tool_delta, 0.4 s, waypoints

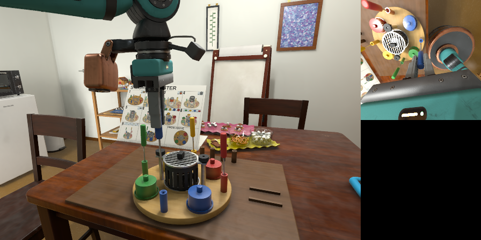R -50 110 399, 0 100 0, -19 0 -98, 15. Camera 359, -1 27 96, 100 3 0

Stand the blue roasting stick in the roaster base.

R503502529500500500495
